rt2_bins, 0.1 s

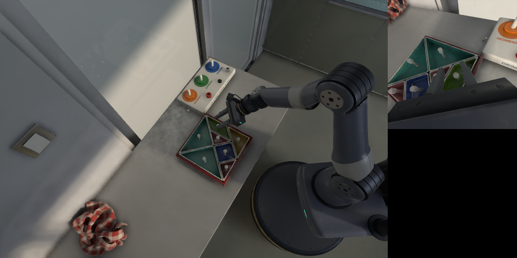R 483 -315 104, 75 5 -65, 8 -100 2, 38. Base. Camera 515 139 1006, 8 -43 -90, -99 5 -11

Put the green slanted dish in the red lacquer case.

0 122 128 143 128 127 128 165 128 128 128
